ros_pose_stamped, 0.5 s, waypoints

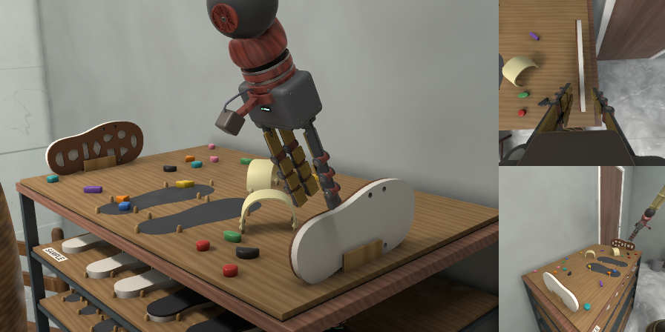R 516 -289 147, 44 -5 -90, -12 -99 0, 40. Base. Camera -96 -752 369, 70 67 -24, 69 -72 -3
pose: {position: {x: 0.5161, y: -0.2889, z: 0.1467}, orientation: {x: 0.972, y: -0.057, z: 0.226, w: 0.011}}
gripper: {position: 0.0404}
base: {forward: 0.0000, left: 0.0000, turn_left: 0.000}

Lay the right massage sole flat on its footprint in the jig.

pose: {position: {x: 0.5254, y: -0.2864, z: 0.1139}, orientation: {x: 0.972, y: -0.057, z: 0.226, w: 0.011}}
